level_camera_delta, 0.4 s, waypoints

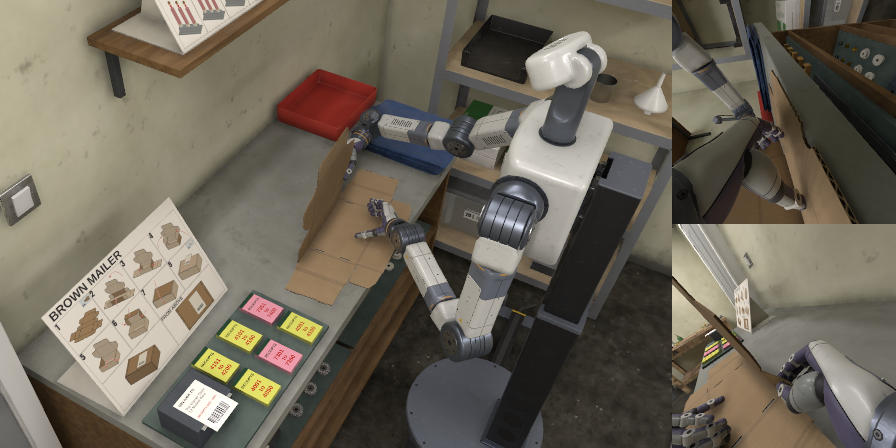R 91 1287 1543, 7 44 -89, -99 -6 -10, 0, tips 14 44 121, 19 57 124, 5 57 124, -13 54 122, -28 56 109. L 160 1332 1388, -75 53 38, -43 5 -90, 91, tips 14 7 124, 20 -99 125, 4 -99 126, -12 -100 122, -28 -100 105. Base. Camera 1346, 4 69 72, 100 -5 0

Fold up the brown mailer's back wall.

R513504493524469540500t506525486i501483493m500496498r501498499l500501500 L500526497495500497485t524489501i517506501m500500500r500500500l500500500 B500500500
